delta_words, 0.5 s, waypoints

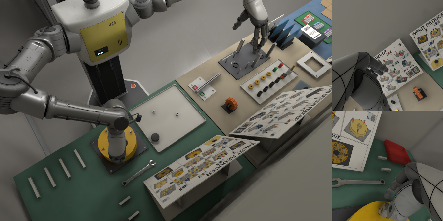R -145 940 271, 0 100 0, -3 0 -100, 9, tips 15 31 135, 17 66 136, 7 47 80, -11 44 71. L 333 619 655, 0 100 0, -60 0 80, 104, tips 9 10 133, 25 -112 135, 7 -113 135, -11 -113 131. Base. Camera 1025, 4 88 46, 100 -4 0

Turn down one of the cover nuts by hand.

R left 20 away 4 tipaway 0 close 4t502505499i500501500m500500500r500500500 L right 0 B501500500
